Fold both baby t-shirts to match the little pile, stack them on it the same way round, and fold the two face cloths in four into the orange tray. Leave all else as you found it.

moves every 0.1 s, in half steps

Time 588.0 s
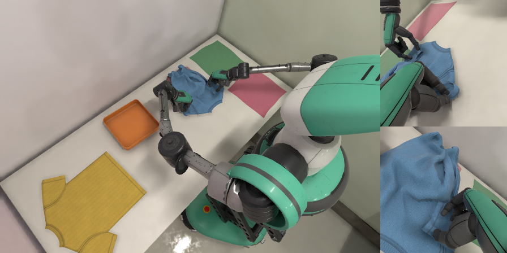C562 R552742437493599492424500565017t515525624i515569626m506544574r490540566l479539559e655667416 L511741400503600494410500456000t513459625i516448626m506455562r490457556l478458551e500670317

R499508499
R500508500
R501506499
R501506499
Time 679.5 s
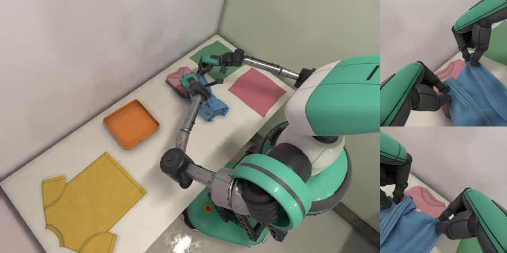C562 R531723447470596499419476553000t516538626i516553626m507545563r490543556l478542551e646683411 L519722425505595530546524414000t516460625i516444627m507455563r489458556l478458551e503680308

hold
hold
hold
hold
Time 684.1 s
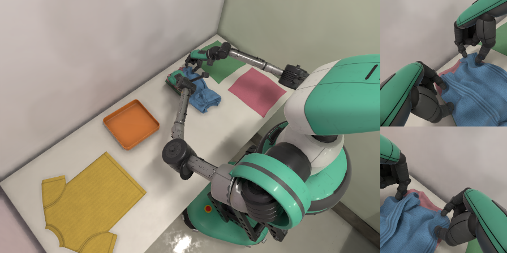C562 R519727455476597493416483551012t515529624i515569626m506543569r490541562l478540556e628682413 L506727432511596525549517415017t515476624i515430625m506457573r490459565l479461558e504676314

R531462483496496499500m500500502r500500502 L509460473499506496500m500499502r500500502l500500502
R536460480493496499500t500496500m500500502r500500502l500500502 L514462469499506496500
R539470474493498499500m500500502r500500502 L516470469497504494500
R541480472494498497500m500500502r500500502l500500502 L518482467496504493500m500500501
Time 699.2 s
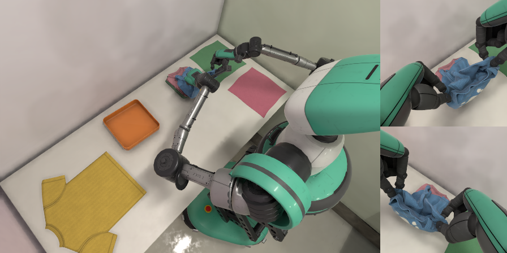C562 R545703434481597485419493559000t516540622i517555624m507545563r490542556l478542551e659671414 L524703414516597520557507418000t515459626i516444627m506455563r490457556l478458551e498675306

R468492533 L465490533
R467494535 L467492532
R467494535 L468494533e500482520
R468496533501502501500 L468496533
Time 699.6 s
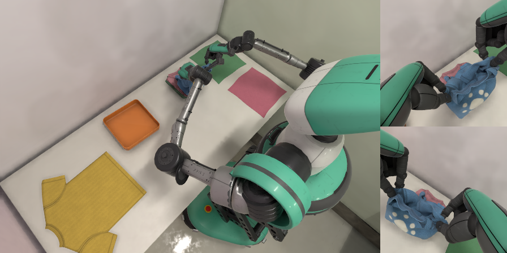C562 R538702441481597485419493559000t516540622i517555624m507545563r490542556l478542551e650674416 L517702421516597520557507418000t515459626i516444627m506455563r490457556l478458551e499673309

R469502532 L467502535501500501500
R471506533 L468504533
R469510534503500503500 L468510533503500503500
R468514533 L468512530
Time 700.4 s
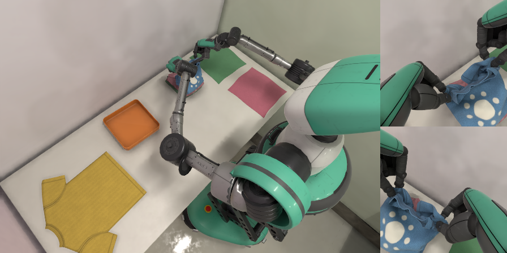C562 R525708454478597487420490559000t516540622i517555624m507545563r490542556l478542551e634677417 L503708434515596522557510418000t515459626i516444627m506455563r490457556l478458551e502670317

R476526527 L475526526503500503500
R478528526503500503500 L476526524504500504500
R479528522503500503500 L479528522
R482528519503500503500 L482528519504500501500
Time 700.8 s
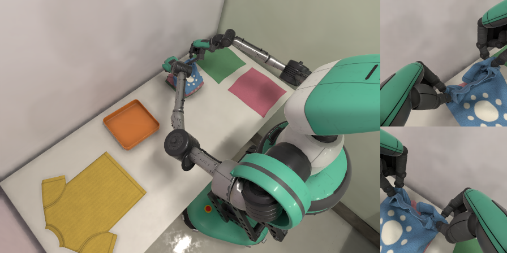C562 R520714459477597489420488559000t516540622i517555624m507545563r490542556l478542551e629679416 L499713439513596524556513418000t515459626i516444627m506455563r490457556l478458551e506670321

R486524514 L485524513
R490518510503500503500 L489520509
R496510504 L494510506
R499504501 L499502501501498501500
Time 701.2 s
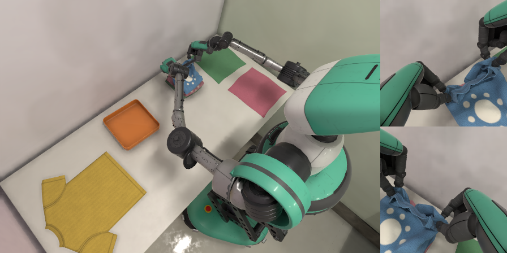C562 R518717461476596490420486558000t516540622i517555624m507545563r490542556l478542551e626680415 L497717440513596525556513418000t515458626i516444627m506455563r490457556l478458551e508670323

L500498500
hold
L500500500
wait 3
L501498501
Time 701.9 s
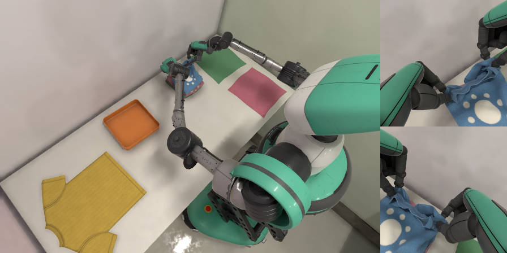C562 R518717461475596490420486558000t516540622i517555624m507545563r490542556l478542551e626680415 L497717440512596525557514419000t515458626i516444627m506455563r490457556l478458551e508671323

hold
hold
hold
R500502500 L500504500
R499508501501500501500 L497508500501502501500
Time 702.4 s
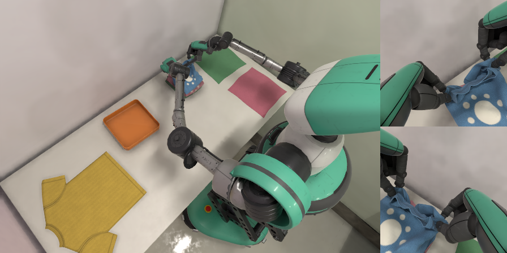C562 R518717461475596490420486558000t516540622i517555624m507545563r490542556l478542551e626680415 L497717441512596525557514419000t515458626i516444627m506455563r490457556l478458551e508671323

R497514503501502504500 L496514501504502504500
R496518501503502506500 L494518503504500504500
R496520501504500504500 L497522503506500503500
R497522503506500506500 L499522504507500504500
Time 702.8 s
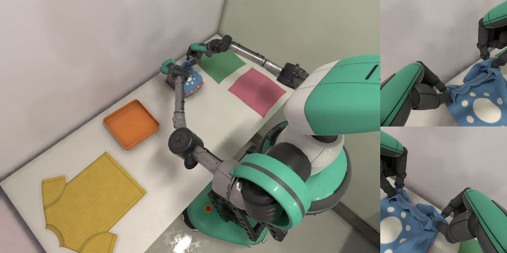C562 R517721461473596492421482558000t516540622i517555624m507545563r490542556l478542551e626681414 L496721441510595528556518419000t515458626i516444627m506455563r490457556l478458551e509672323

R499522504506500506500 L496524501509500506500
R500524503506500508500 L497524503509500506500e501508496
R500522500506500508500 L497522500507500504500e501506496
R500522500506502506500 L500520500507500504500
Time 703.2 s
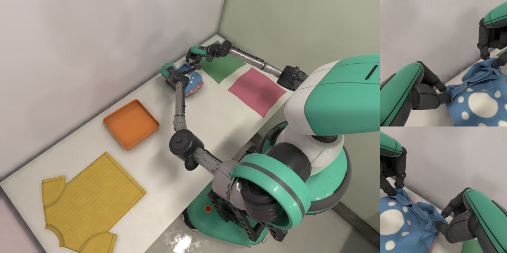C562 R517725462468595495422476558000t516540622i517555624m507545563r490542556l478542551e627684412 L495726442507594533555524420000t515458626i516444627m506455563r490457556l478458551e510674322

R500516500504502504500 L500516500506500503500
R500514500503500503500i504475487 L501514499504500504500
hold
hold
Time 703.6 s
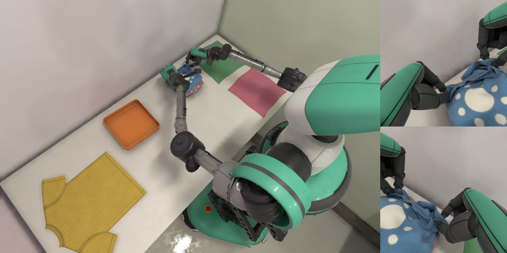C562 R517728462466594497423473558000t517540622i517555624m507545563r490542556l478542551e627685411 L495728442504593536554528421000t515458626i516444627m506455563r490457556l478458551e511676321

Rt502525488
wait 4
L499500499
hold
hold
L500500500
hold
hold
hold
Rt501522490i503478489m500500501r499500501 Lt503469486i506531485m500500501r500500501l500500501
Rt500509496i501490496m500500502r500500503l501499503 Lt501486494i502516493m500500502r500501502
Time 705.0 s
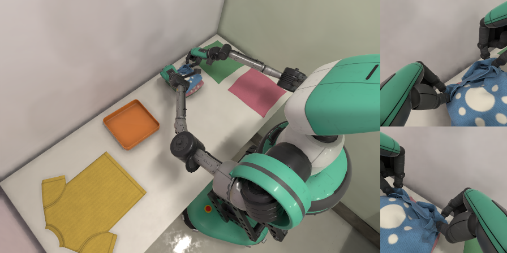C562 R517728462466594497423473557000t517540623i517555624m507545563r490542556l478542551e627685411 L495728442504593536554528421000t515458626i516444627m506455563r490457556l478458551e511676321

Rt499493501i499505501m500499506r500498508l501497505 Lt500507498i499495499m500500506r500502505l501501504
Rt499488502i498510502m499499510l500498504 Lt500513499i499490499m500501506r500502509l501502505
Rt498486502i497512502r500499503 Lt499515499i499489499m500501505
Rt499490502i498508501r500500502l500500502 Lt499512499i499491499m500500503
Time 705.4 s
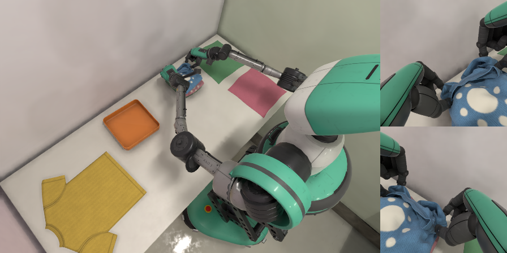C562 R517728462466594497423473557008t516531624i516564626m506544572r490540563l478539556e627685411 L495728442504593536554528421007t515469624i515436625m506456569r490460564l478460556e511676321

Rt499497501i499502500m500500502r500500502 Lt500504500i500497500m500500502r500500502l500500502
Li500501500m500500502
Rt500501500r500500502l500500502 Lt500498500i500499500m500501504l501501503
Rt500501499 Lt501493499i501505499m500501502r500500499l501501501
Lt501489498i501509498m500500498r500500497l501500498
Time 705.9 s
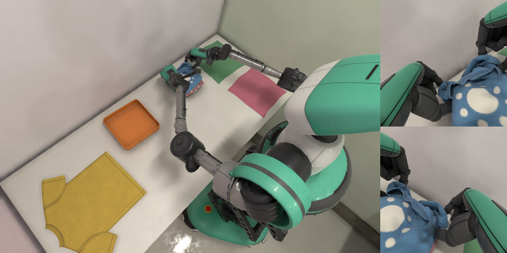C562 R517728462466594497423473557012t515528625i515566626m506544574r490540566l478539559e627685411 L495728442504593536554528421011t515471624i515433625m506457574r490460566l479461559e511676321

Rl501500501 Lt501488497i501511497m500500497
Li501507498m500500497r500500497
Lt500498500i500501500m500500497r500500497l500500498
Lt500503501i500497501m500500497l500500498
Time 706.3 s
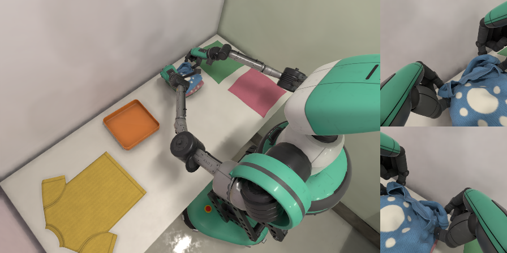C562 R517728462466594497423473557012t515528624i515566626m506544574r490540566l479539559e627685411 L495728442504593536554528421000t516461622i516442623m507457569r490460562l479460556e511676321

Lt499504502i499496502m500500497r500500497l500500498
Lm500499498r500499498l500499499
Lt499503501i499497501m500499500r500499499
R499500499501500501500 Li500499500m500500502r500499501l500500502
R496498501503500506500 L500496503504500501500m500501503r500500502
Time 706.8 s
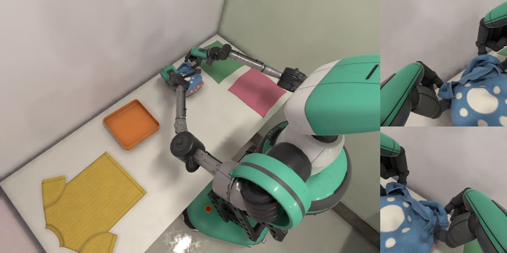C562 R517728462465594498423473557012t515528624i515566626m506544574r490540566l479539559e627685411 L495728442504593536554528421003t515465623i516438625m507456568r490459560l478460554e511676321

R493496502506500508500 L497494506509500503500m500501503r500500503l501501503
R490494502509500511500 L496494507511498505500m500500503
R486496503509500511500 L496496510513500507500r500500502
R483498506509500511500 L496498513511502505500t500501501i499499501m500500502l500500501
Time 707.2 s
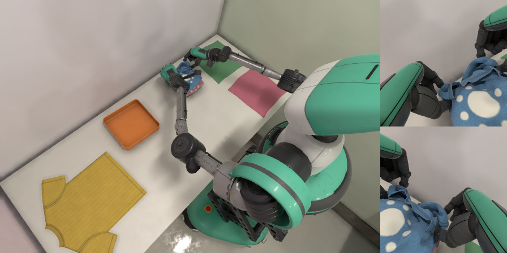C562 R514727463459591502425465556012t515528624i515566626m506544574r490540566l479539559e627686410 L494727444501591542553535423004t515466624i516438625m507457571r490459563l479461557e512678321

R483500509506500508500 L492500514509502506500r500501501
R483500509506500506500 L490502516507502504500l500500501
R482500510506500506500 L492502517507504501500t500499500i500501500r500500501
R483502509506500506500 L490500516507504501500m499500501r500500501
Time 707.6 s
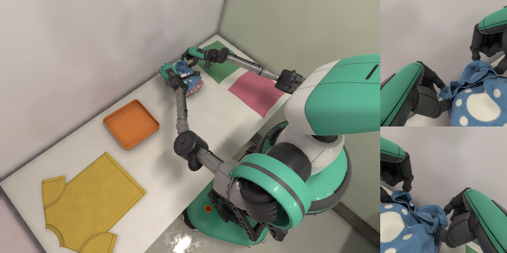C562 R510727464454589506427459554012t515528624i515566626m506544574r490540566l479539559e624686409 L492728447500588547551540424005t515467624i515437626m507457572r490460564l479461558e514677323

R486502512503500506500 L489500514506504503500
R485502513503500506500 L489500514506504503500i500501500
R485500513504500504500 L489500514507504501500
R486502514504500504500 L489500514507502501500e512480522
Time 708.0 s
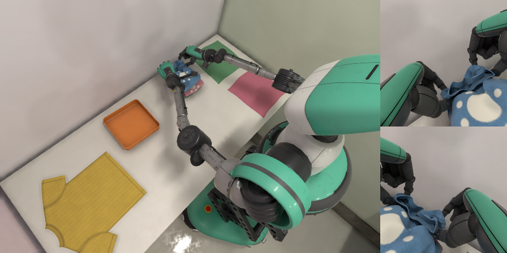C562 R507728467451587507428455553012t515528624i515566626m506544574r490540566l479539559e621686410 L490728450500586551548544424004t515466624i515437626m506457573r490460565l479461558e517674327

R488498516504500504500 L489500512504502501500t500499500e513478524
R489500514 L487498510504504501500
R490498510503500503500 L492500509504504501500
R493500510 L492498506i500501500
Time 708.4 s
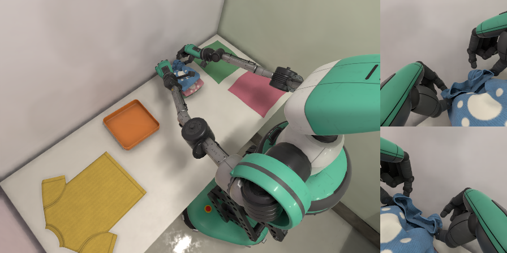C562 R504728470449586509429452552012t515528624i515566626m506544574r490540566l479539559e617684410 L488728452500585553545547425003t515466624i515438626m506457573r490460565l479461558e520670332

R494500506501502501500 L496498504
L496496501501500501500t500499500
hold
Li500501500
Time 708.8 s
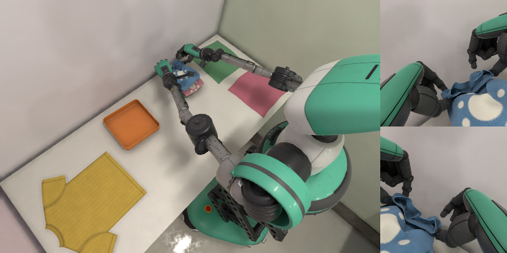C562 R503728470449585510430452552012t515528624i515566626m506544574r490540566l479539559e616683410 L487728453500584554545548425002t515465624i515438626m506457573r490460565l479461558e522669334

Lt500499500
R504496504t500496500i500504499 L503504497499500499500t500501500
R511492508 L498498490t500505500i500496500m500499501l500500501
R517486514i500504500 L487486482500500500500t500510500i499493500r500500501e458530457
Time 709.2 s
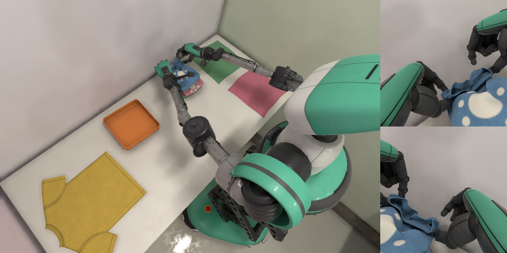C562 R505727472449585510430452552017t515525624i515569625m506544574r490540566l479539559e617683411 L487728452500585553545548424005t515467624i516437626m506456573r490460565l479461559e520670333

R521482515500498500500 L478474476t500510500i499492500e454534450
R526474514499498499500e527484518 L481472473500500500500e455524451
R530470509496498496500 L492468473494500497500e451510456
R531464502493498493500 L502464472491500494500e454502458
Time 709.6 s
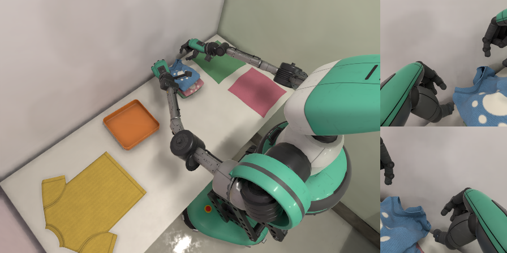C562 R510722474450586508428454552018t515524624i515570625m506544574r490540566l479539559e622681414 L484721446501586552546546424017t515476624i515431626m506456574r490460566l478461559e511675323

R532460492494496492500 L508460469490502493500
R537458485493496490500 L512462464490502493500
R536462480493496490500 L516466463490500493500
R538468478491498492500 L521472464490500493500
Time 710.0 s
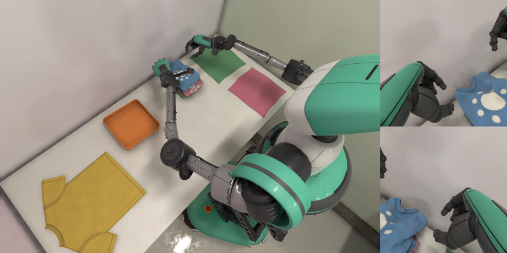C562 R518714471456590503424461552018t515524624i515570625m506544574r490540566l479539559e630678416 L487714439505589546548539421017t515476624i515431626m506456574r490460566l478461559e503674314

R536478477491498492500 L521480467489500495500
R535486475493496490500 L522488469489502495500
R534494474493496490500 L523496467489502495500
R534498474491498489500 L523500464487500493500
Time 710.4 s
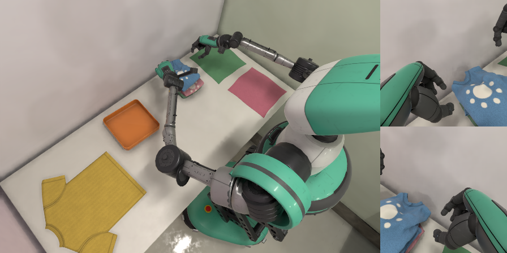C562 R525712466462593498421469553018t515524624i515570625m506544574r490540566l479539559e638675417 L492712432508592539548531418017t515476624i515431626m506456574r490460566l478461559e499675309

R534498474490498490500 L526498464487500493500
R535498473490496490500 L526498464489500495500
R536498471491496489500 L529500464489500495500
R536500468491498489500 L530500463489500495500e487496482
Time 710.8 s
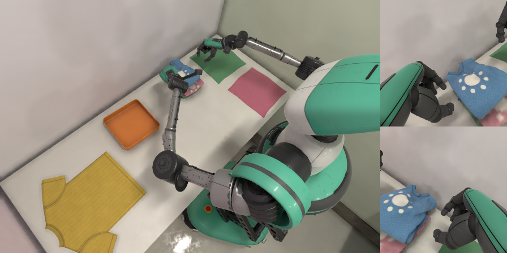C562 R533712461469595492418478553018t515524624i515570625m506544574r490540566l479539559e645673418 L498712425512594532550522416017t515476624i515431626m506456574r490460566l478461559e497675304

R538500467493498490500 L533498463487500493500
R536500465491498492500 L532498461489500495500
R533500468491498492500 L532500464489500495500
R528498471493498493500 L528500468490500496500
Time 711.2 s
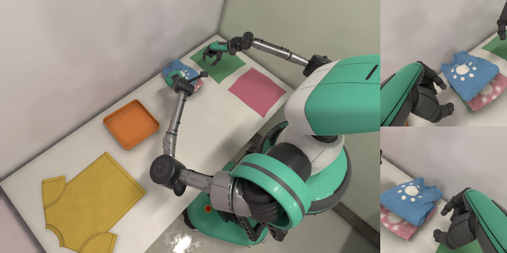C562 R541712454475596487417486553018t515524624i515570625m506544574r490540566l479539559e652670417 L504712417516596525551514415017t515476624i515431626m506456574r490460566l478461559e495675300

R522498477496498493500 L524498476491502497500
R515500484497498494500 L515498484494502497500
hold
L501500499
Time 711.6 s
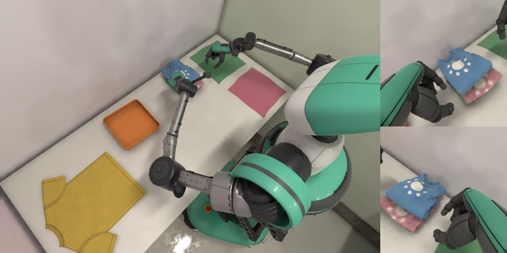C562 R544712451478596485416489553018t515524624i515570625m506544574r490540566l479539559e655669417 L507712414517596522551511414017t515476624i515431626m506456574r490460566l478461559e495675299

hold
R500498500
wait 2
R500496500
hold
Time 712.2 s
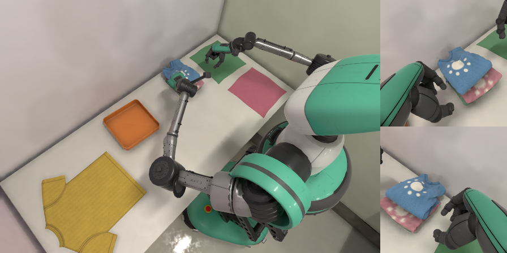C562 R544712451478596485416489553018t515524624i515570625m506544574r490540566l479539559e655669417 L507712414517596522551510414017t515476624i515431626m506456574r490460566l478461559e495675299

hold
hold
R492500500t500505500i500494500 L499500507t500494500i500507500
R482502502499500499500t500510500i500489500 L497500517
R472504500t501507499i501492498r500500499 L498502525497500500500t500494500i500507500
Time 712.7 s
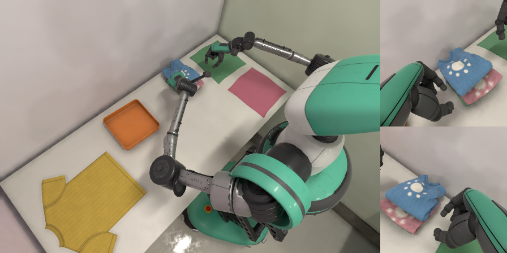C562 R542712452478596485416489553012t515528624i515566626m506544574r490540566l479539559e653669417 L507712416518596522550510414011t515472624i515435626m506456574r490460566l478461559e495675300

R466506501t501500500i500498499r500499500 L496504530t500495500i500505500
R463510501500502497500t500502500i500498500 L496508533t500496500i500503500
R463514501t500501501i500500501 L495512534499498501500i501505498
R463516501500500497500t500503501i500498501 L496514533497498500500t500498500i500501499
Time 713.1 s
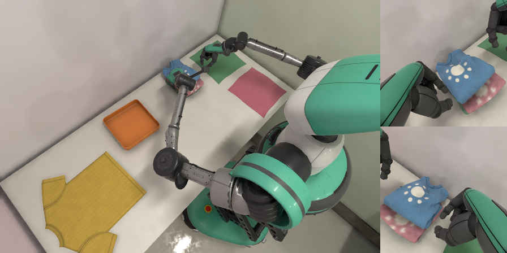C562 R535714452480597484416491553006t515532624i516561625m506544574r490540566l479539560e645673418 L506714422518596520551509414003t515467624i516441626m506456574r490460566l478461559e498674307

R465518499500500497500t501506499i501494499r500501500 L496516530
R467518499t501516495i502484495m500500497r500501498l500500498 L499518527499500501500
R472520498500502497500t500501500i499500500m500500501r500501500l500500501 L499520524499500501500
R475524498t499496501i499505501m500500501l500500501 L499522521499500501500
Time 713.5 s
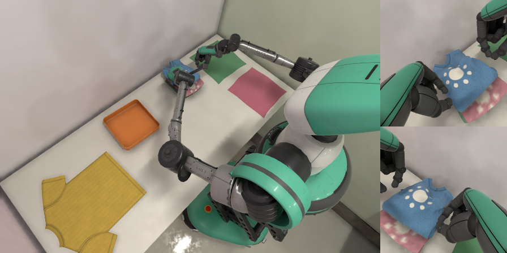C562 R528718451482597484416493554000t516540623i517552623m506544572r490540565l479539559e638675418 L505718428517597518551507414002t515466625i516441625m506456574r490460566l478461559e502674313

R479528496i499507502r500500501l500500501 L499526518
R482530496e483506497 L500530514
R484528496 L500530511
R489524497 L502526507
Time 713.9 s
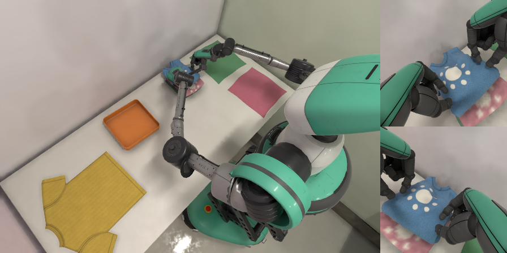C562 R524724451482597484416494554003t515534624i516559625m506544574r490541566l479539560e633677417 L505724431517597518551507414002t515466625i516441625m506456574r490460566l478461559e505675316

R491520497 L503518506
R499512499 L501510501
hold
hold
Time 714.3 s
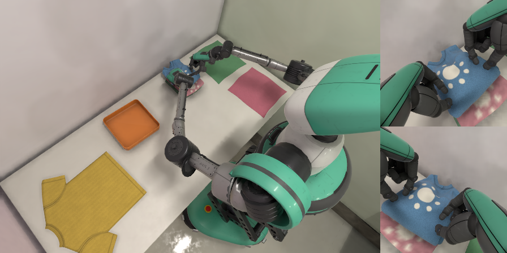C562 R523727450482597484416493554003t515534624i516559625m506544574r490541566l479539560e632678416 L505726432517597518551507414002t515466625i516441625m506456574r490460566l478461559e506676317

hold
R500500500
L499500501
R499502499 L500502500
R499502499
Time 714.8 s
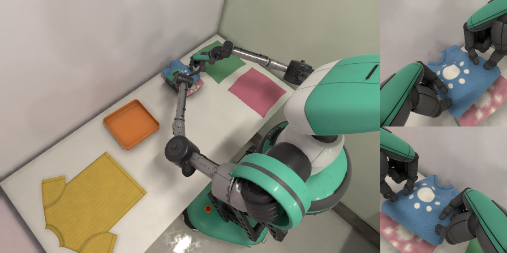C562 R523727450482597484416493554003t515534624i516559625m506544574r490541566l479539560e632678416 L505727432517597518551507414002t515466625i516441625m506456574r490460566l478461559e506676317

hold
R500502500 L500500500
R499504499 L500502500
L501502501
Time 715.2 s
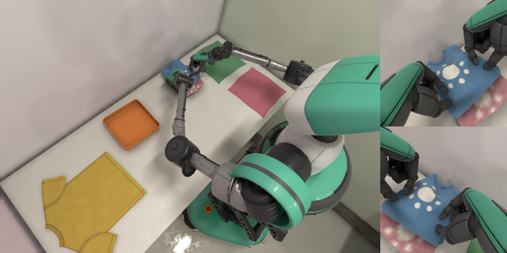C562 R523728450482597484416493554003t515534624i516559625m506544574r490541566l479539560e632678416 L505727432517597518551507414002t515466625i516441625m506456574r490460566l478461559e507676317

L501502501
R500502500
L500500500
R500504497 L500502500
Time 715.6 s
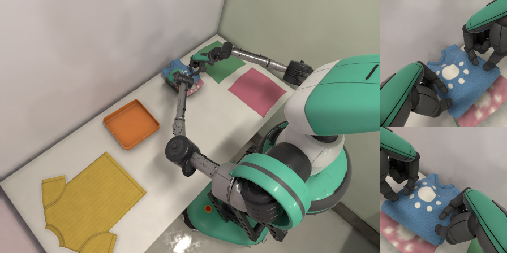C562 R523728450482597484416493554003t515534624i516559625m506544574r490541566l479539560e632678416 L505727432517597518551507414002t515466625i516441625m506456574r490460566l478461559e507676318

hold
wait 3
R500500500 L501500499
R500502500
L500502500
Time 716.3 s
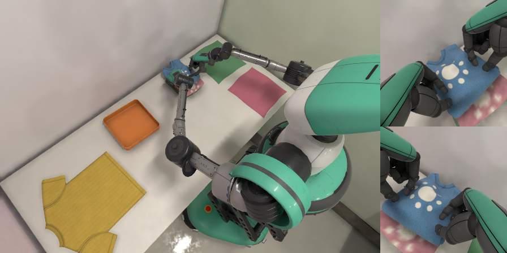C562 R523729450482597484416493554003t515534624i516559625m506544574r490541566l479539560e632679416 L505728432517597518551507414002t515466625i516441625m506456574r490460566l478461559e507676317

R500504500 L501502501
R499504499 L501504501
R499504499
L500502500
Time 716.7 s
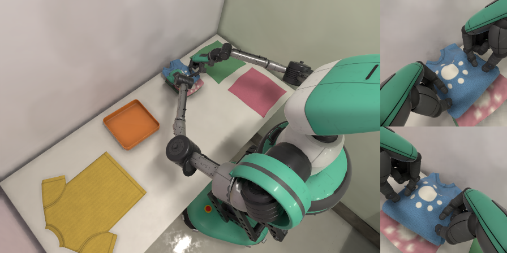C562 R522729450482597484416493554003t515534624i516559625m506544574r490541566l479539560e631679416 L506728433517597518551507414002t515466625i516441625m506456574r490460566l478461559e507676318

R500502500 L500502500
R500504500
L503502500
R499504499 L503502500
